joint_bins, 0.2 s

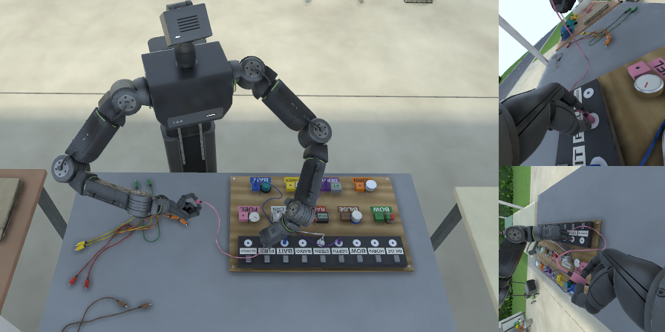R joints 21 52 -38 120 98 -56 83, 375 -58 217, -40 91 -3, 55 22 -80, 3, tips 15 28 90, 15 48 91, 5 38 53, -9 36 47, -18 35 42. L joints 55 39 -73 75 102 -62 -64, 510 143 63, -9 0 -100, -3 100 0, 2, tips 11 -29 105, 16 -50 107, 5 -38 53, -8 -36 47, -18 -35 43. Torso joints 812. Base. Camera 1162 -169 1436, -57 21 -79, 31 95 3

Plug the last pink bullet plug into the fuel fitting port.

128 128 128 128 128 128 128 0 128 128 128 128 128 128 128 128 128 128 128 128 128 128 128 128 128 128 127 128 128 128 13 128 130 128 128 127 128 128 128 128 128 128 128 128 128 128 128 128 128 128
